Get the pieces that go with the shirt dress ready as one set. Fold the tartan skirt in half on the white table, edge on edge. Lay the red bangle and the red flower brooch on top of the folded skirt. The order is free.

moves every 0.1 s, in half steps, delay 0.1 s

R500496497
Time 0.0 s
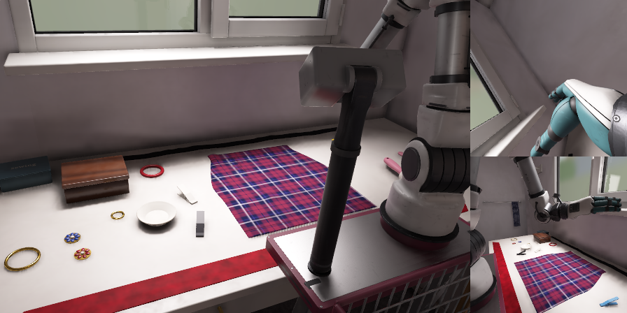C528 R595564553483516597591465522096t515488623i521606624m504606625r487607622e611489456

Rm500498500
Ri498500500m500481499r500489501
Ri496500500m500456485r500458494
Ri495500500m502446462r502437467
Rm502461457r503452448
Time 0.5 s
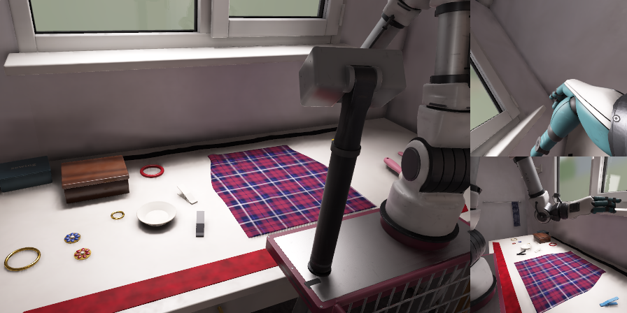C528 R596564553483516597591465522079t515488623i517606624m504559607r488560612e611489456

Ri498500500m502484471
Rr501497481
Rm500499494r500499493
Rt500501500i500499500m500500495r500500495
R493504501499496496500t500512501i500489501r500501497
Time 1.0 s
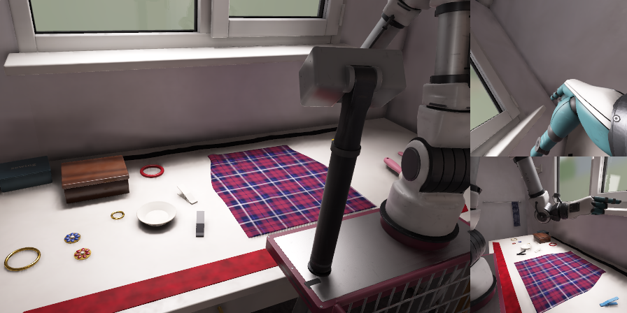C528 R596564553483516597591465522071t515488623i515605624m506543576r490539567e611489456

R487516506496488493500t500515501i500487501
R480526513492480488500t500514501i500485501
R474534516489476485500t500513500i500486500
R469536517488472481500t500503500i500498500
R467538517490468480500t500515499i500487499m500500499r500500498
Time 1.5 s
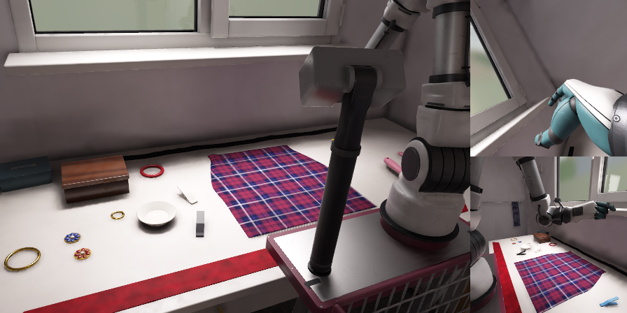C528 R590572557469526592582458539041t515508624i515584625m506543574r490540566e612491462

R465538515493466480500t500505500i500495500m500500501r500500499
R464538514494466481500t500504500m500500501r500500501
R463538512495466483500t501512499i501488499m500500499r500500499
R463534509497466484500t500499500i500501500m500500499r500500501
R463532509498464483500t500497500
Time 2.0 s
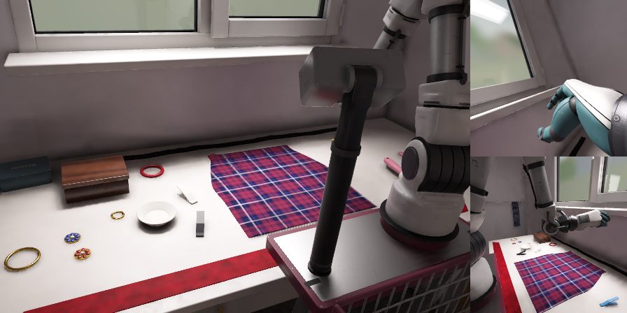C528 R579583560449537577558449563022t516521624i516572625m506543573r490540565e615494472

R463530507501464483500m500500501r500500501
R462532505502464482500
R463532504504466483500
R463530504505466485500
R464526502507466483500
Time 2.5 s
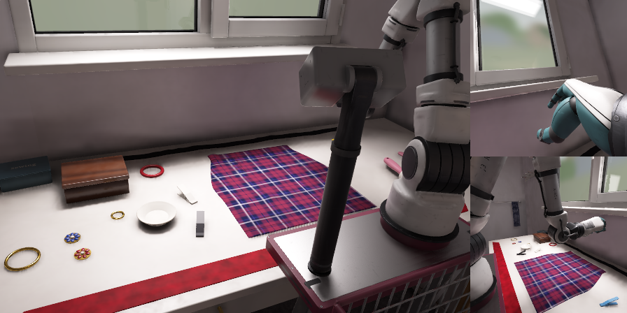C528 R568593562433546558524440576032t515515624i515579625m506543574r490540566e618500482

R466526501508466485500
R466526501509466483500
R467528500511466485500
R468526497512464484500
R472526496512466484500
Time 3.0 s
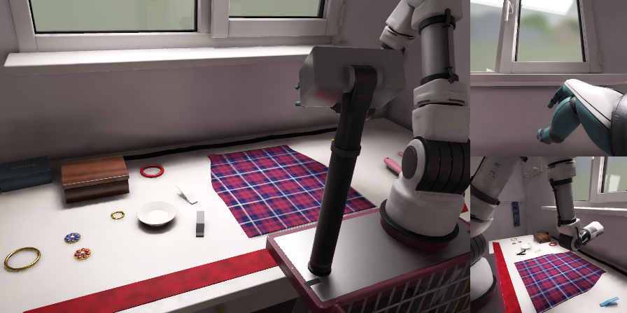C528 R560601562425551542494432573032t515515624i515579625m506543574r490540566e620506492

R473526497514468485500
R473526497514468485500
R475526496515468484500
R476524495515468484500
R478524496516468485500
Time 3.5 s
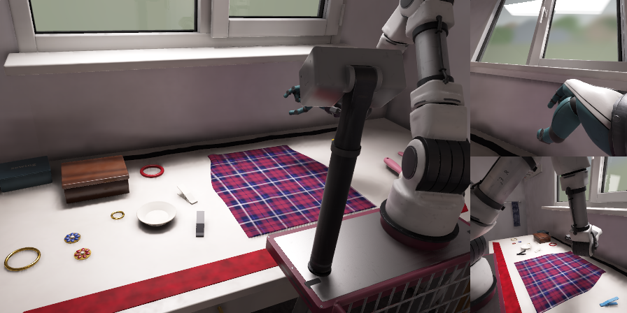C528 R554608561423558527465427558032t515515624i515579625m506543574r490540566e620513500

R480526496518470484500
R482526495518470484500
R485526495518470484500
R489526497518470484500
R489526497521470484500
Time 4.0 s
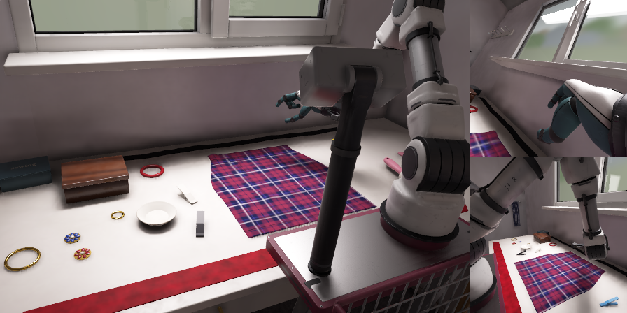C528 R550617560427566515440426531032t515515624i515579625m506543574r490540566e618519506

R487524498521470484500
R490524498521472484500
R493524498519472483500
R493526498519472483500
R496526501521472484500
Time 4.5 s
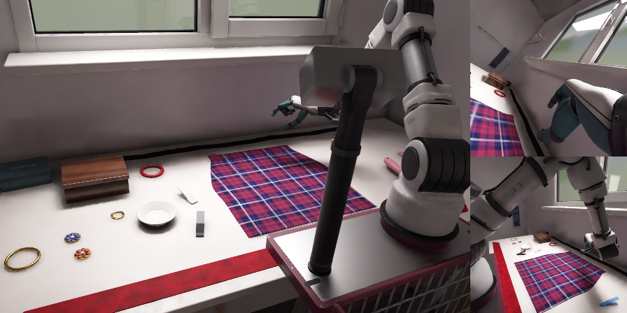C528 R548624560433574510426433503032t515515624i515579625m506543574r490540566e615523510

R499522501521472484500
R499522501522472483500
R500524503522472483500
R503522506522474483500
R503522506522474483500
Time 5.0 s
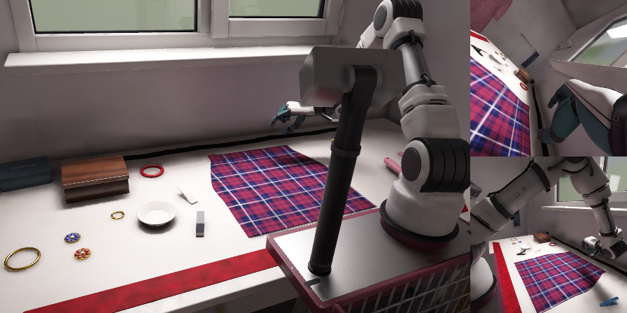C528 R548631561442581510420446472032t515515624i515579625m506543574r490540566e610527512

R505520509522474483500
R507520510522474483500
R507518510524474481500
R509518510522474480500
R511516512522474480500
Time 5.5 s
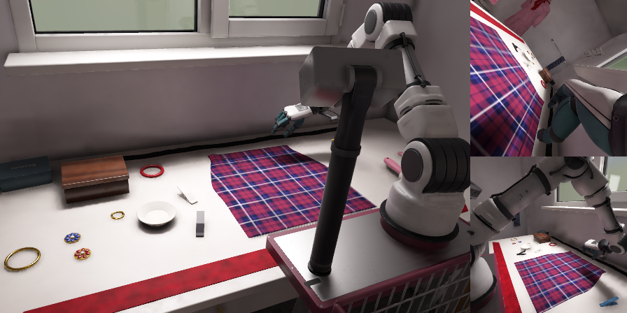C528 R551638564453587514424468444032t515515624i515579625m506543574r490540566e604529513

R512514513521474481500
R512512516524474481500
R512512516522476483500
R512510513519478483500
R509508510516482485500
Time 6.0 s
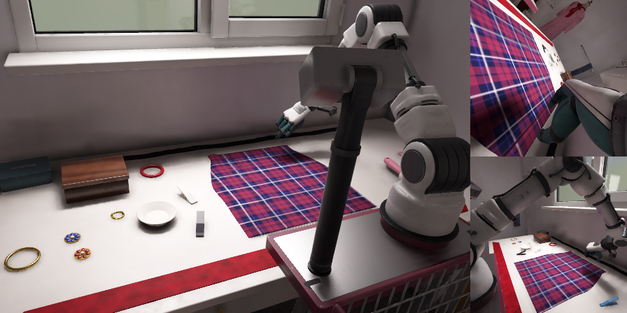C528 R555642570464590523437494423032t515515624i515579625m506543574r490540566e598530513

R504506507512488489500
R503504506507492493500
R500500500
hold
hold
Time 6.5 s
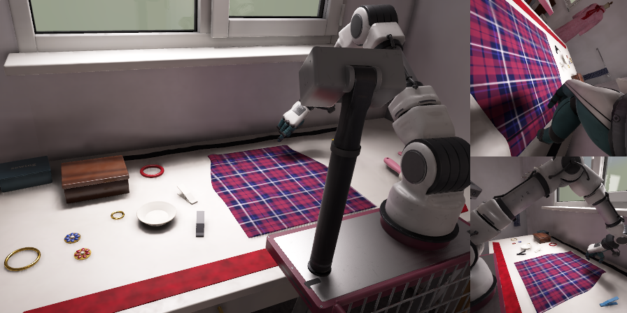C528 R556643571466591525440500420032t515515624i515579625m506543574r490540566e596531513

hold
hold
hold
R499494496
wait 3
R500504503
R500512508
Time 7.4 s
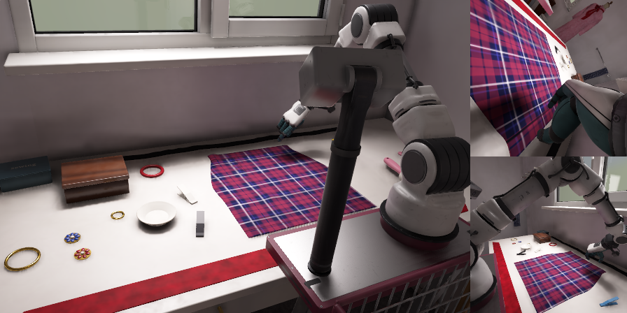C528 R556643571466591525440500420032t515515624i515579625m506543574r490540566e596531513

R499520514
R499524517
R499528517
R499530514503502500500
R501530510
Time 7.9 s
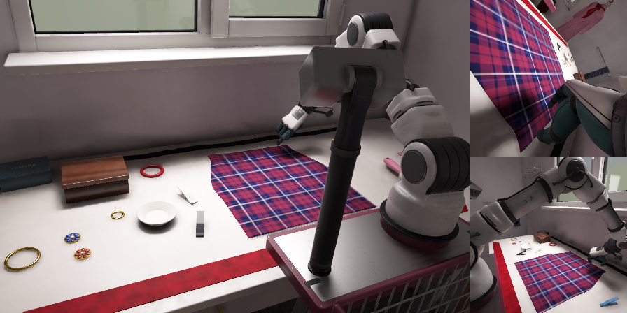C528 R556651575466591525440500420032t515515624i515579625m506543574r490540566e596538517

R500530506
R499526501500500500500
R499520499
R500514497
R500510497
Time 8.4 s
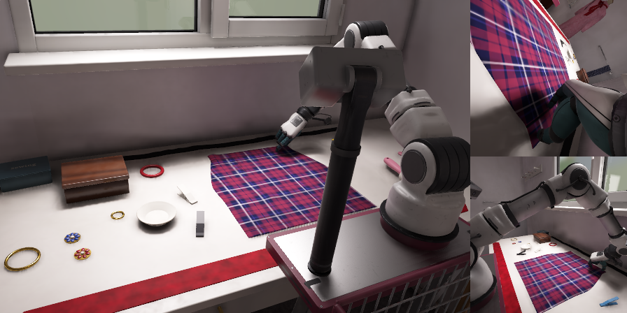C528 R556657576466590526440500420032t515515624i515579625m506543574r490540566e595542520

hold
hold
R497502497t501505500i500495500
R496502496499498499500
R495500494
R495500494t502505500i501495500
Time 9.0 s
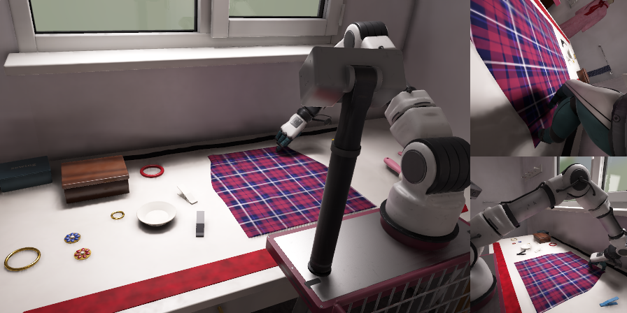C528 R556658576466591525440500420028t514517624i514577625m506543574r490540566e595543520

R496500493
R496502493t501499500i500495500
R496502493
R496500493i500495500
R495500494i501495500
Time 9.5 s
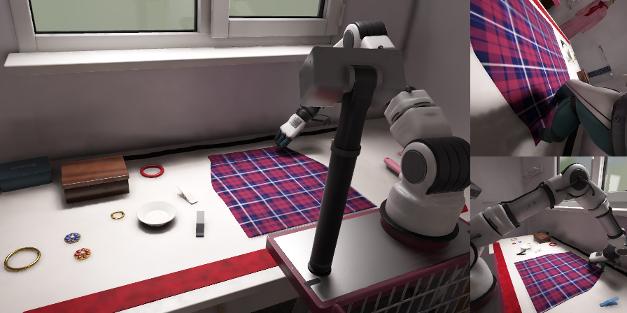C528 R555658575466591525440500420026t513516624i514572625m506543574r490540566e595542519

R495500494i501495500
R495500491i500495500
Ri500495500
R496502493i500495500
R495500494i501495500
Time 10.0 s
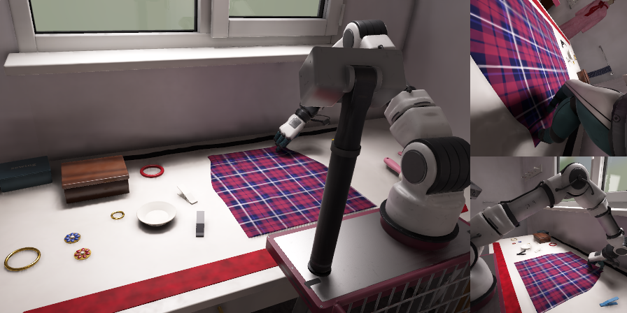C528 R554657574466591525440500420025t514515624i515567625m506543574r490540566e594541519

R493500493i501494500
R496502493i501494500
R496502493i500494500
R496502493i501494500
Ri501493499
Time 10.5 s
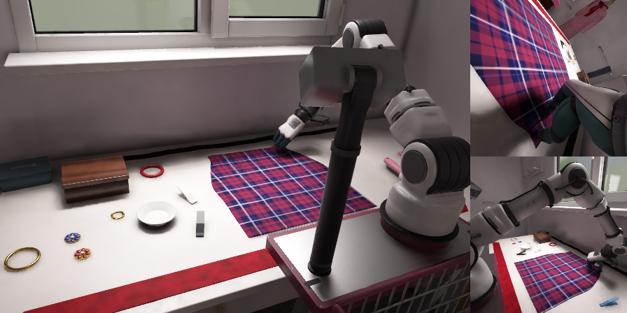C528 R553657572466591525440500420021t514515624i515560626m506543574r490540566e594541519

Ri501493499
R500502497i501493499
Rt501506500i501494498
Rt502512499i502489496m500500498r500500498
Rt502518497i503485494m500500497r500500497
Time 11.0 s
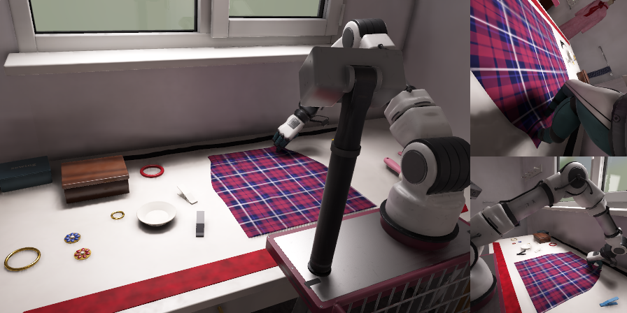C528 R553657572466591525441500420017t514518624i516556626m506543574r490540566e594541518

Rt502515497i503485494m500500497r500500497
R499500499t501510498i502488496m500500497r500500497
R499492496m500500497r500500497
R499482490t500508499i501490497m500500497r500500497
R498468480t501510498i502490496m500500497r500500497
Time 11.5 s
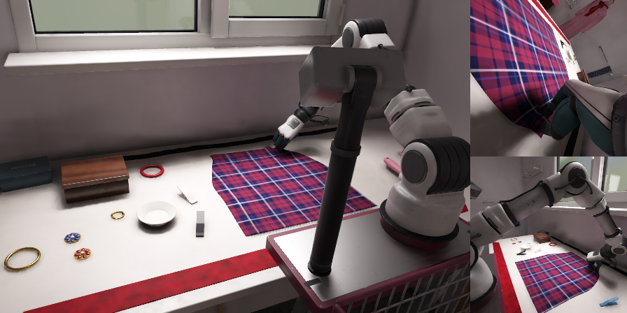C528 R553656572466591525440500420002t515528623i518547624m506543569r490540561e594539518

R499456472t501511498i502489496m500500497r500501497
R499450463t501512497i501488495m500500497r500501497
R501446453500498500500m500500497
R503448441500494500500t501514497i499487494r500501499
R505452431500490500500m500501498r500501499
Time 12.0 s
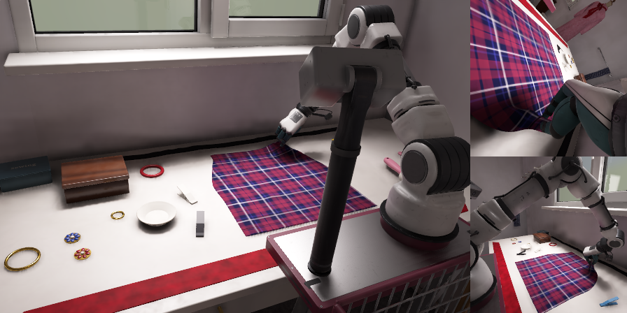C528 R553646563466591525441500419001t515529623i519546624m506544564r490541557e594527509

R504464424500488500500r500501499
R501472421500490500500t502515496m500501499r500501499
R494482416
R487488417
R476494419
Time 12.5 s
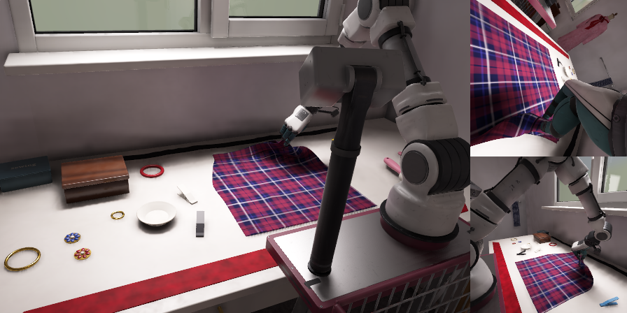C528 R553639543464590523447501415001t514529624i518546624m506545563r490543556e595515498

R467498425499502499500
R451502434499508499500
R438504446500516500500
R430504461500522500500
R424504472499524501500
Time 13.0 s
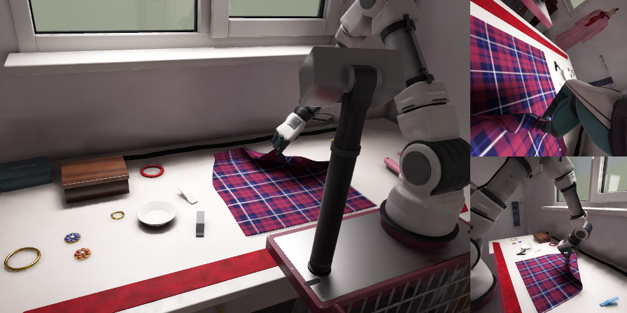C528 R541640527467591526440501420001t514529624i518546624m506545563r490543556e590510491

R428504486500524500500
R435504497500526500500
R445502504500528500500
R447502510501528501500
R448500514501528501500
